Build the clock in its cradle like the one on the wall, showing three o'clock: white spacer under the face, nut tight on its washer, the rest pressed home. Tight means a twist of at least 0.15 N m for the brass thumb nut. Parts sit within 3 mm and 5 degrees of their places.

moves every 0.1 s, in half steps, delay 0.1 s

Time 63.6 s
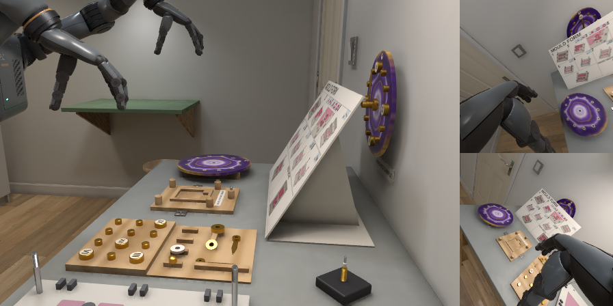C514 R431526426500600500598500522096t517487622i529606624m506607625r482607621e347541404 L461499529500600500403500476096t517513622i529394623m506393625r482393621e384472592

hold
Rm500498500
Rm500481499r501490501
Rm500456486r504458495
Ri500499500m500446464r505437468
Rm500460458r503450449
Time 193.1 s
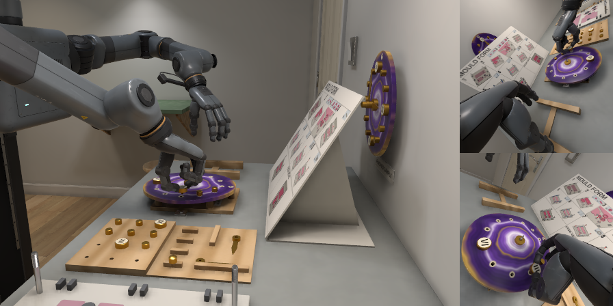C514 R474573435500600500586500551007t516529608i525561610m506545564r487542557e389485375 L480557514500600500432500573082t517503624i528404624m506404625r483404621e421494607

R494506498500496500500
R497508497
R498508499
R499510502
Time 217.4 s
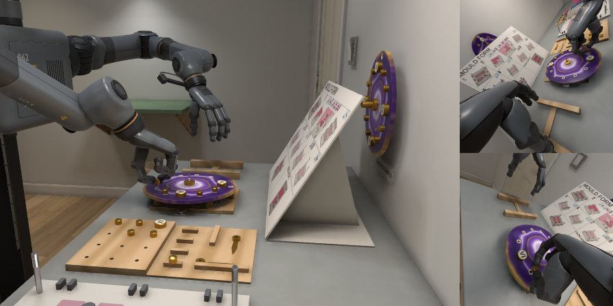C514 R458573447500600500587500548001t516533607i525556609m506545564r487542557e385486373 L480557514500600500432500573082t517503624i528404624m506404625r483404621e420494607

R498508499
R498510499
R501508498
R500508500
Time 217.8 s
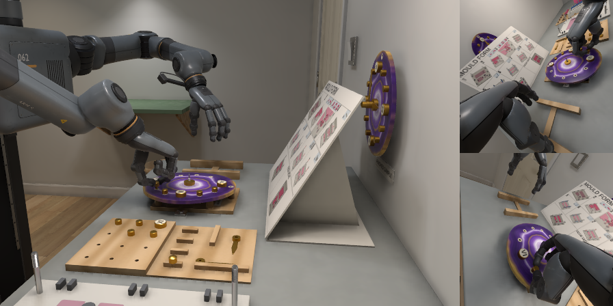C514 R458575447499600500588500548001t516533607i525556609m506545564r487542557e385486373 L480557514500600500432500573082t517503624i528404624m506404625r483404621e420494607

R500510500
hold
hold
hold
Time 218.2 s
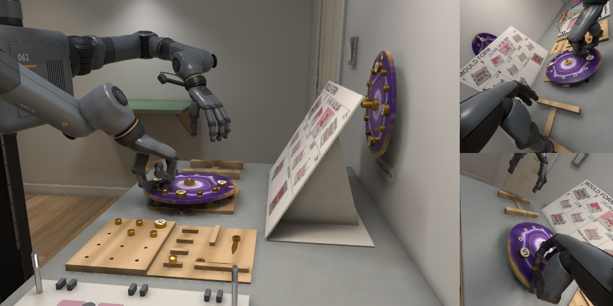C514 R458576447500600500587500548001t516533607i525556609m506545564r487542557e386487373 L480557514500600500432500573082t517503624i528404624m506404625r483404621e420494607

Rt502504499i500495497
Rt501500500i500499500
R500500500t500499500i500501500
Rt500498500i500502500
Rt500498500i500503500
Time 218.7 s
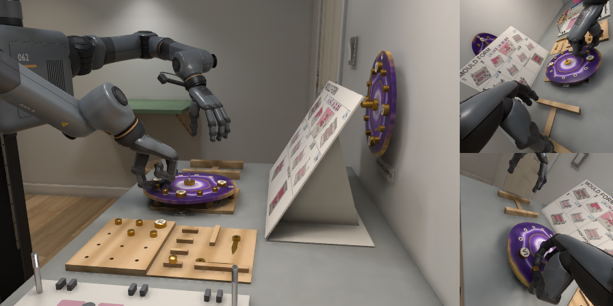C514 R459576447499600500588500548002t516532607i525556610m506545564r487542557e385487373 L480557514500600500432500573082t517503624i528404624m506404625r483404621e420494607

Rt500497500i500503500
Rt501496500i501506500m500499504r500499504
Rt501498500m500499507r500498506
Rt501500500m500499507r500498506
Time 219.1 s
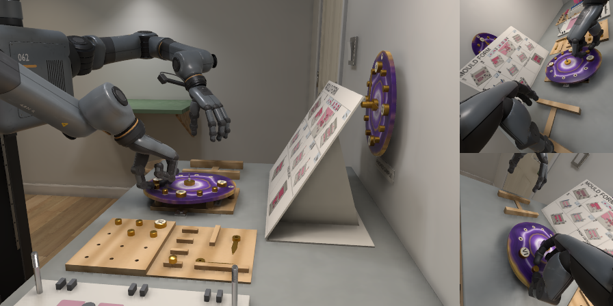C514 R459576446499600500588500548007t516529607i525561609m506544565r487542558e386487373 L480557514500600500432500573082t517503624i528404624m506404625r483404621e420494607

Rm500500506r500499505
Rm500500504r500500504
hold
R500498500m500500502
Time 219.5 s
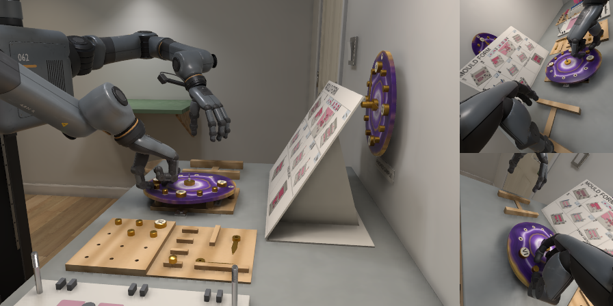C514 R459576447499600500587500548008t517529607i525564609m506543573r487540565e386487373 L480557514500600500432500573082t517503624i528404624m506404625r483404621e420494607

R500494500
R500488500
R499480502498500499500
R498474483
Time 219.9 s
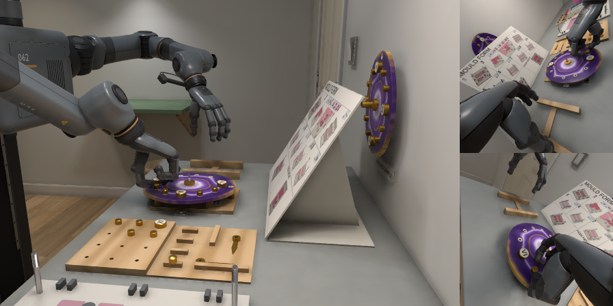C514 R459575447499600500587500549008t517529607i525564609m506543575r487540566e385487373 L480557514500600500432500573082t517503624i528404624m506404625r483404621e420494607

R496474451
R492484418502498501500
R489498396502496501500
R491510384500496500500
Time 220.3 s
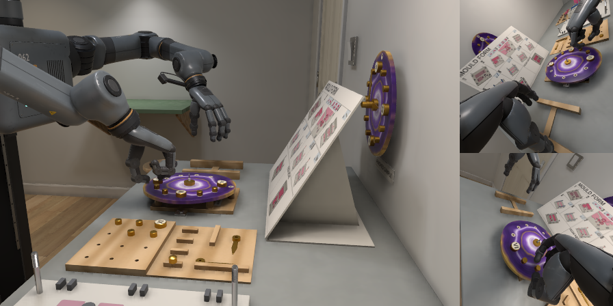C514 R458570437500600500587500549008t517529607i525564609m506543575r487540566e375483371 L480557514500600500432500573082t517503624i528404624m506404625r483404621e420494607

R489520383500496500500e446490497
R490530392499494502500e463496498
R492536408e481506498
R493540435499498502500
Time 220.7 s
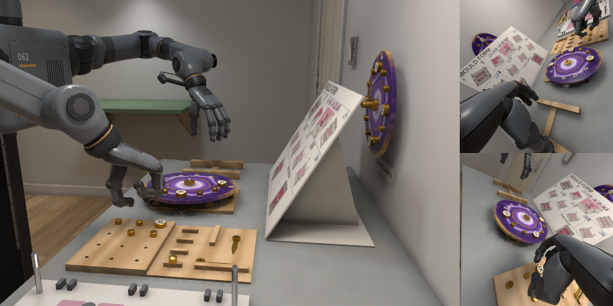C514 R455574412501600501586499552008t517529607i525564609m506543575r487540566e363482370 L480557514500600500432500573082t517503624i528404624m506404625r483404621e420494607

R498536467
R499528492
hold
R499502502
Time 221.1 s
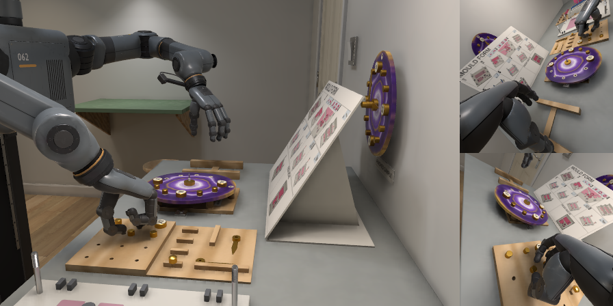C514 R454582403500600500585500552008t517529607i525564609m506543575r487540566e364483370 L480557514500600500432500573082t517503624i528404624m506404625r483404621e420494607

hold
hold
R501502498t500505500i499494499
R501506498
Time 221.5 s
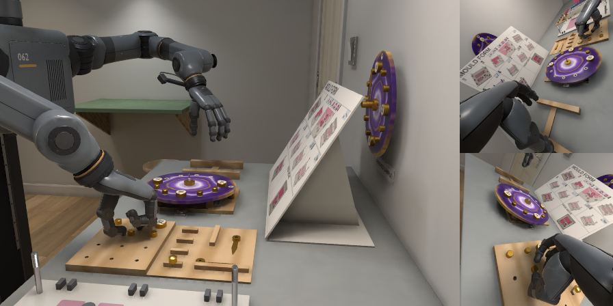C514 R454582403500600500585500552008t517529607i525564609m506543575r487540566e364483370 L480557514500600500432500573082t517503624i528404624m506404625r483404621e420494607

Ri499495500
Ri500495500
Rt500499500i500499499
Rt501502498i500496497m500500498r500500498
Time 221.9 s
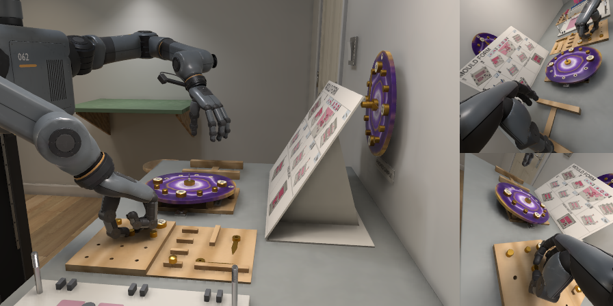C514 R454583403500600500585500552001t517533607i525558609m506543575r487540566e365483370 L480557514500600500432500573082t517503624i528404624m506404625r483404621e420494607

Rt501506497i499494496m500500497r500500497
Rt501507497m500500497r500500497
Rt501509497i499492497m500500497r500500497
R500498500i499492496m500500497r500500497
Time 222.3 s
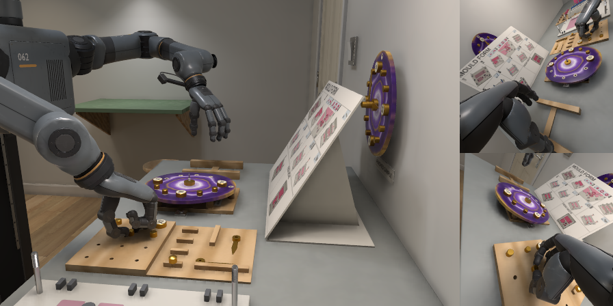C514 R454583403500600500585500552001t517533606i525557608m506543572r487540564e365483370 L480557514500600500432500573082t517503624i528404624m506404625r483404621e420494607

R500490500i499491496m500500497r500500497
R500480500i499491495m500500497r500500497
R497470500m500500497
R499462504m500500497r500501498
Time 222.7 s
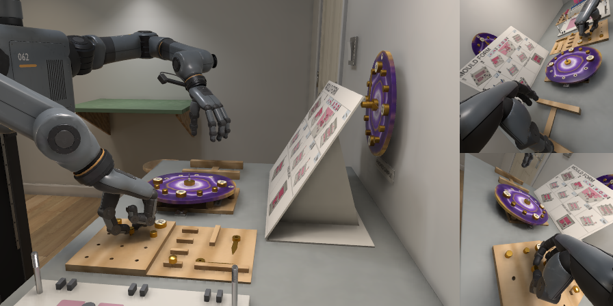C514 R454581403500600500585500552000t516533607i525556609m506543568r487540560e363483370 L480557514500600500432500573082t517503624i528404624m506404625r483404621e420494607

R503458525500502500500
R504460552500504500500m500501497r500501498
R509462577500508500500
R511464594500510500500
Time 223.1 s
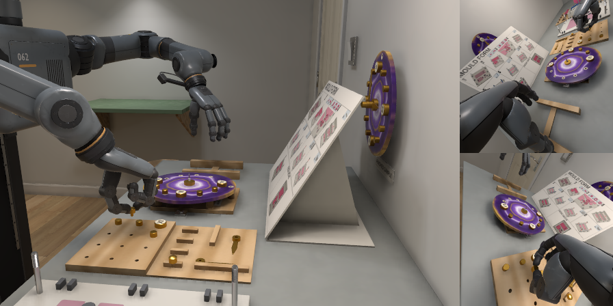C514 R454572408500600500586500551000t516533607i525556609m506544565r487541558e360482370 L480557514500600500432500573082t517503624i528404624m506404625r483404621e420494607

R509470603500512500500t503509497r500501499
R509476606501514498500
R511482607501516498500e571496511
R511486607500516500500
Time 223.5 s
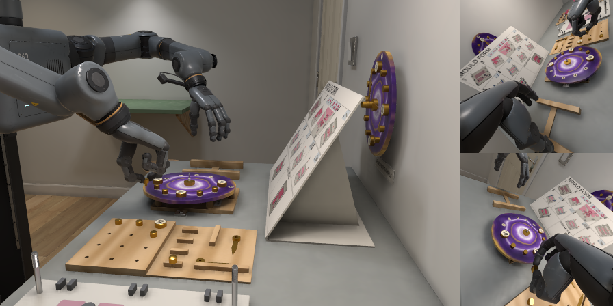C514 R457565430500600500590500544000t517534607i525556609m506545564r486542556e369482370 L480557514500600500432500573082t517503624i528404624m506404625r483404621e420494607

R511492607500514500500
R511502604501512498500
R510520593501512498500
R508536579501510498500
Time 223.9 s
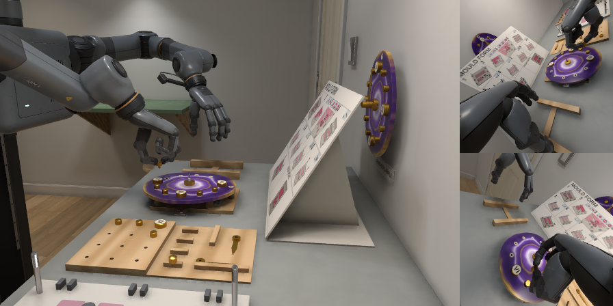C514 R460564454500600499594501534000t517534607i525556609m506545564r486542556e389483376 L480557514500600500432500573082t517503624i528404624m506404625r483404621e420494607

R504540549e558530530
R502538520501502498500e530522514
R500522503e509514502
R498508499
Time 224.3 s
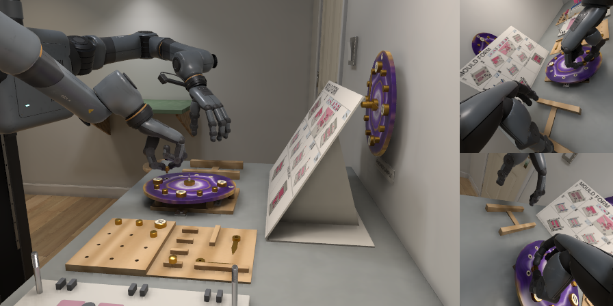C514 R461572466500600500596500529000t517534607i525556609m506545564r486542556e403489382 L480557514500600500432500573082t517503624i528404624m506404625r483404621e420494607

R498500499
hold
hold
R498502499
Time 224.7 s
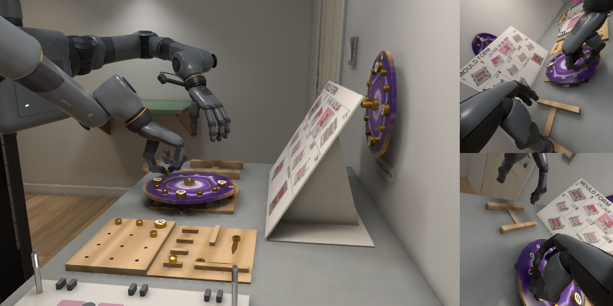C514 R461573465500600500596500529000t517534607i525556609m506545564r486542556e403490382 L480557514500600500432500573082t517503624i528404624m506404625r483404621e420494607

R497504497
R498506499
R500508500
R500510500
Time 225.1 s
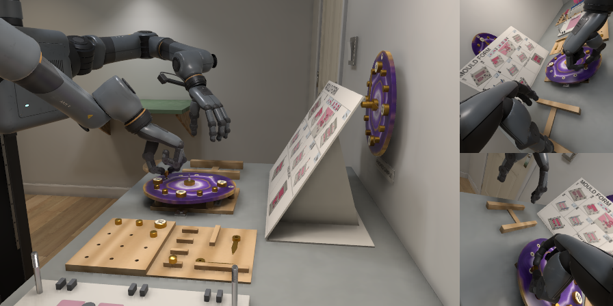C514 R461574465500600500596500529000t517534607i525556609m506545564r486542556e403490382 L480557514500600500432500573082t517503624i528404624m506404625r483404621e420494607

R500510500
hold
hold
hold
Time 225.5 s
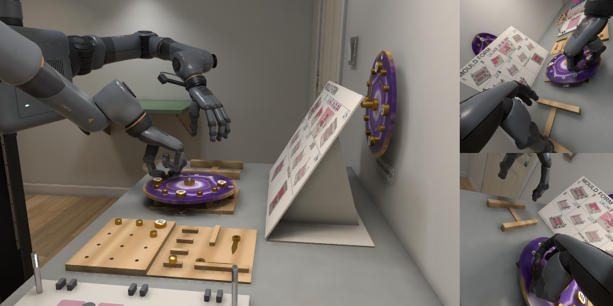C514 R461576465500600500596500529000t517534607i525556609m506545564r486542556e403492382 L480557514500600500432500573082t517503624i528404624m506404625r483404621e420494607

Rt501504498i500495497
Rt500499500i500499500
Ri500501500
Rt500498500i500502500
Rt500498500i500503500
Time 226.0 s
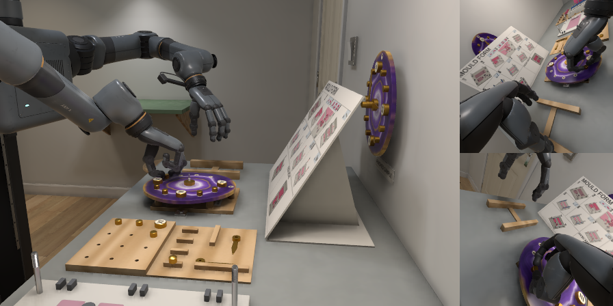C514 R461576465500600500596500529002t516532608i525557610m506545564r486542556e403492382 L480557514500600500432500573082t517503624i528404624m506404625r483404621e420494607

Rt500497500i500503500
Rt501496500i501506500m500499504r500499504
Rt501498500m500499507r500498506
Ri500503499m500499507r500498508
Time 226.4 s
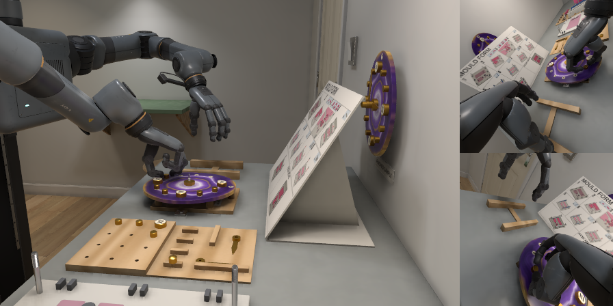C514 R461576465500600500596500529007t517529607i525561609m506544565r487542557e403492382 L480557514500600500432500573082t517503624i528404624m506404625r483404621e420494607

Rm500500506
Rm500501504r500500504
Rm500501503
R500498500
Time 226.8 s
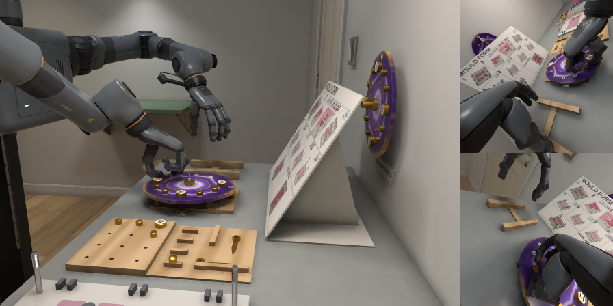C514 R461576465500600500596500529009t517529608i526564609m506543573r487540565e403492382 L480557514500600500432500573082t517503624i528404624m506404625r483404621e420494607

R500496500m500500501r500500501
R500488500
R500478500
R494472485
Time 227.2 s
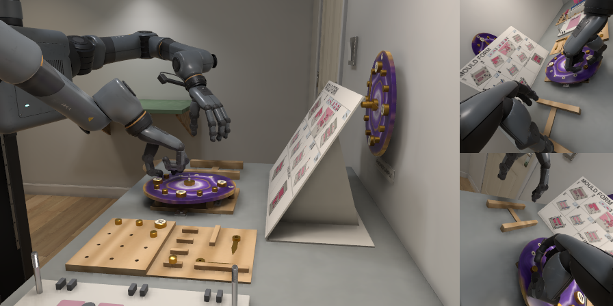C514 R461575465500600500596500529009t517528608i526564608m506544575r487540567e403491382 L480557514500600500432500573082t517503624i528404624m506404625r483404621e420494607

R486470457499496502500
R478476428500492500500
R472488405500490500500
R466502393502488501500e386478466
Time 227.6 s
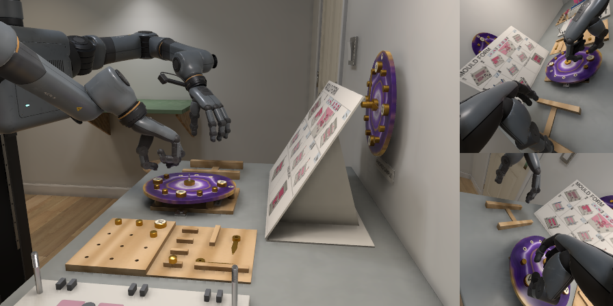C514 R458569457501600500595500532009t517528608i526564608m506544575r487540567e392486376 L480557514500600500432500573082t517503624i528404624m506404625r483404621e420494607

R466510393500486503500e390476477
R469514395499486502500e398488486
R469524395499486502500e407498491
R472532405500488500500e426506496
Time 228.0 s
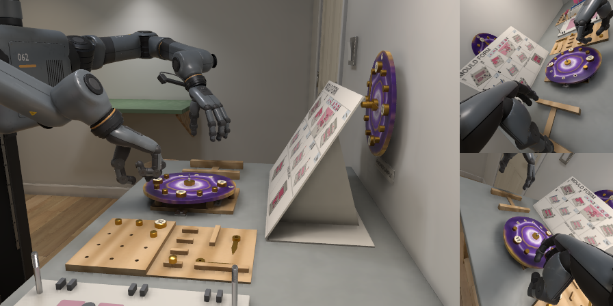C514 R451570433500600500591500541009t517528608i526564608m506544575r487540567e367483370 L480557514500600500432500573082t517503624i528404624m506404625r483404621e420494607

R475542420500490500500
R483544445499494502500
R493540474499496502500
R499528494
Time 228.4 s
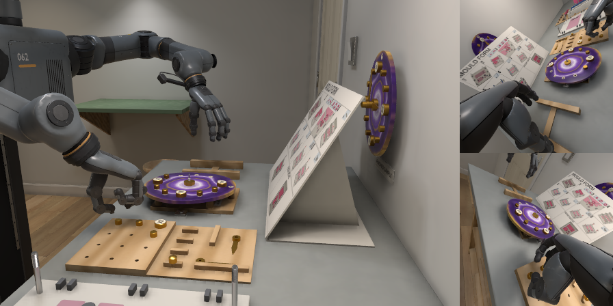C514 R445578415500600500588500547009t517528608i526564608m506544575r487540567e356484370 L480557514500600500432500573082t517503624i528404624m506404625r483404621e420494607

hold
R499502502
hold
hold
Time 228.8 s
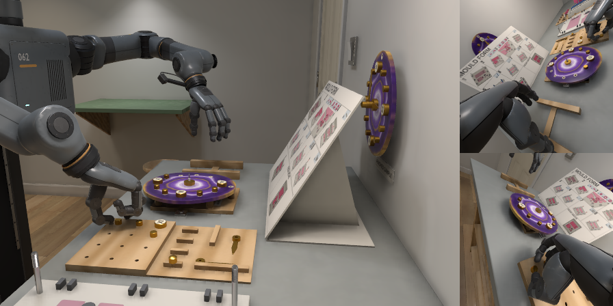C514 R445582415500600500588500548009t517528608i526564608m506544575r487540567e358485369 L480557514500600500432500573082t517503624i528404624m506404625r483404621e420494607

R501502498t500505500i500496500
R501504498
Ri500496500
Ri500496500
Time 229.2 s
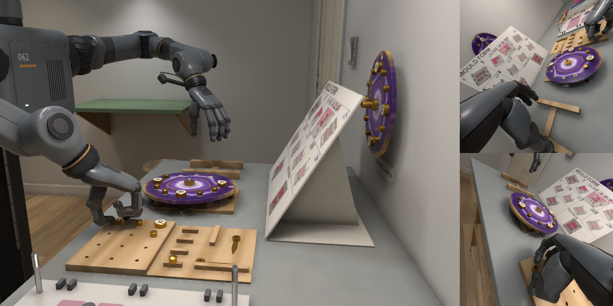C514 R445583414500600500588500548004t517532608i525561609m506544575r487540567e358485369 L480557514500600500432500573082t517503624i528404624m506404625r483404621e420494607

R500500500t500501500i500496500
Rt500497500i500500501
Rt500501499i500498499m500500499r500500499
Rt501505497i500495497m500500497r500500497
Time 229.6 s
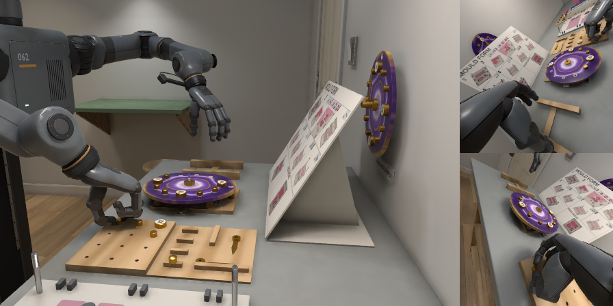C514 R445583415500600500588500548002t517532608i525558609m506544575r487540567e358485369 L480557514500600500432500573082t517503624i528404624m506404625r483404621e420494607

Rt501508496i499493495
R500498500m500500497r500500497
R500490500t501508497i499492496m500500497r500500497
R500480500m500500497r500500497
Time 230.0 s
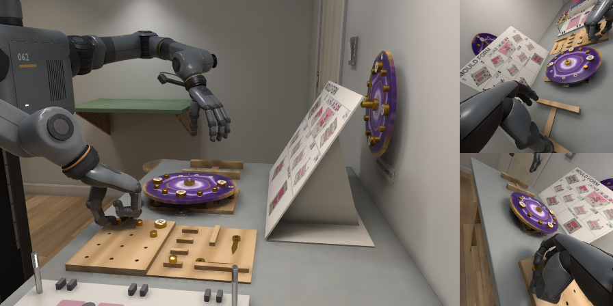C514 R445583414500600500588500548001t517534606i525557608m506544572r487540564e358485369 L480557514500600500432500573082t517503624i528404624m506404625r483404621e420494607

R500470500m500500497r500500497
R502462504t502509497m500500497r500500497
R508458522500504500500
R516456544500510500500m500500497r500501498
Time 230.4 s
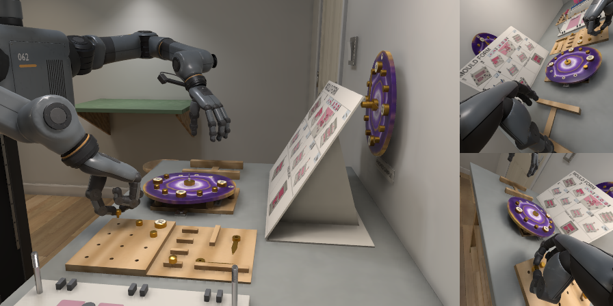C514 R445577415500600500588500548000t516534607i525557609m506544568r487540560e355484370 L480557514500600500432500573082t517503624i528404624m506404625r483404621e420494607

R523462560499514502500
R530468571500518500500e562480504
R532474578500522500500i499491495m500501498r500501499e582466513
R536476586498524499500e599468521
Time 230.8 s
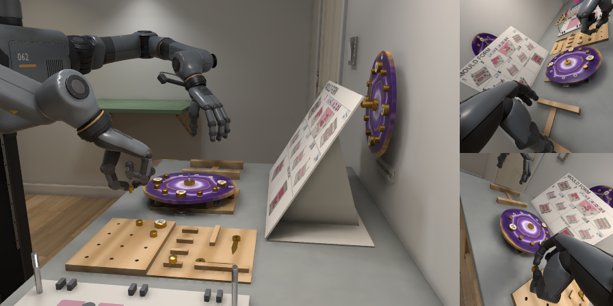C514 R450568427500600500592500539000t516534607i525557609m506544565r487541558e362481370 L480557514500600500432500573082t517503624i528404624m506404625r483404621e420494607

R538480593498528499500
R540484597501530498500
R539490598501528498500
R539498598501528498500
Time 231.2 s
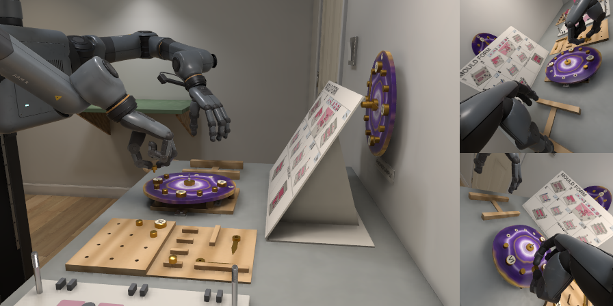C514 R459564447500600499598500520000t516534607i525557609m506545563r487542557e386476377 L480557514500600501432500573082t517503624i528404624m506404625r483404621e420494607

R536512591501524498500e609502575
R532532581501520498500e596512575
R523540557500514500500
R510540529500508500500
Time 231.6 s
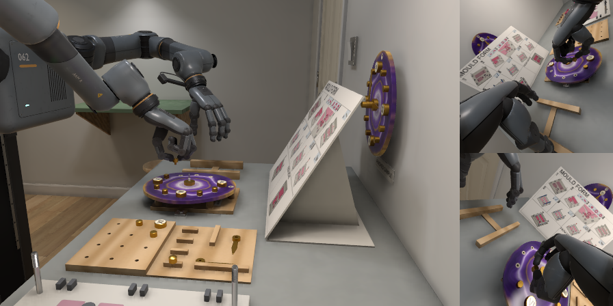C514 R467567467500600500600500502000t516534607i525557609m506545563r487542557e410477392 L480557514500600501432500573082t517503624i528404624m506404625r483404621e420494607

R502530507
R498514499501500498500
hold
R500500500
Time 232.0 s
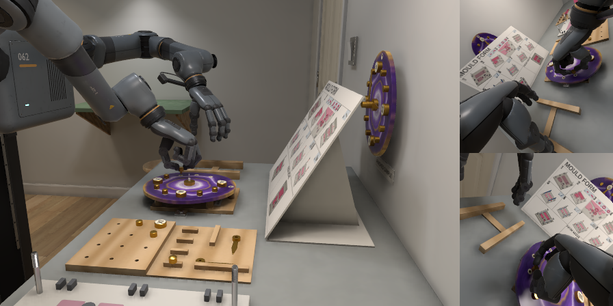C514 R469573471500600500600500498000t516534607i525557609m506545563r487542557e416481397 L480557514500600500432500573082t517503624i528404624m506404625r483404621e420494607

hold
R499504502t503508497r500501499
R499506502
R499508502
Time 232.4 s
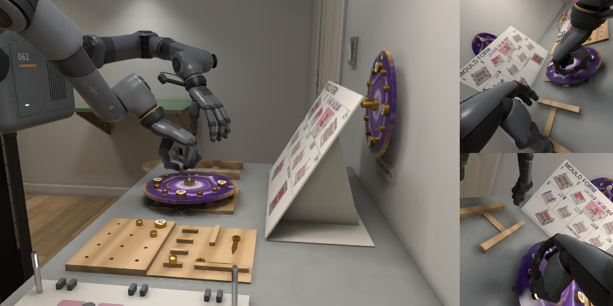C514 R468573471500600500600500498000t516534607i525557609m506545563r486542557e416481397 L480557514500600500432500573082t517503624i528404624m506404625r483404621e420494607

R499510502
R500510500
R500508500
R500506500
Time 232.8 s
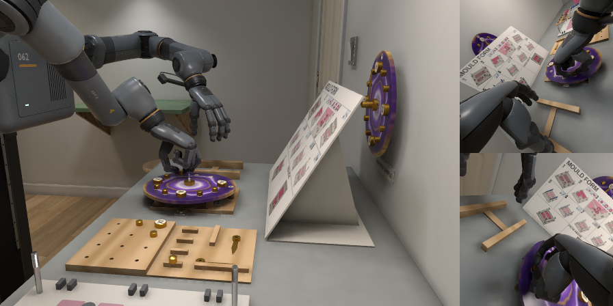C514 R468575471500600500600500498001t517534607i525557609m506545563r486543556e416483397 L480557514500600500432500573082t517503624i528404624m506404625r483404621e420494607

hold
hold
hold
Rt502504498i500495497
R500500500t500501500i500499500
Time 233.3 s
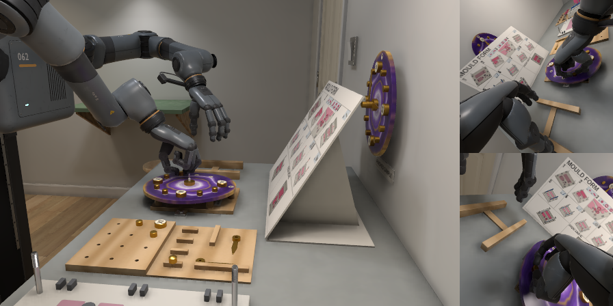C514 R468576471500600500600500498001t517534607i525557609m506545563r486543556e417483397 L480557514500600500432500573082t517503624i528404624m506404625r483404621e420494607

Rt500499500i500501500
Rt500498500i500502500
R500498500t500497500i500503500
R500494500t500497500i500503500
